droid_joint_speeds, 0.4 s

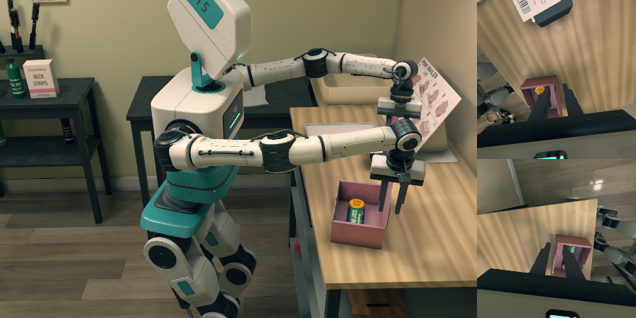R joints 103 13 -101 36 -64 92 -67, 625 -142 190, -2 21 -98, -100 -1 2, 32. L joints 103 18 -100 41 -66 92 -66, 622 169 191, -2 -21 -98, 100 2 -3, 32. Torso joints 339. Base. Camera 563 -1318 1031, -25 82 -52, 96 28 -3

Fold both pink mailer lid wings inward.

[0.00, 0.00, 0.00, 0.00, 0.00, 0.00, 0.00, 1.00, 0.00, 0.00, 0.00, 0.00, 0.00, 0.00, 0.00, 0.96, 0.000, 0.000, 0.000, 0.000]
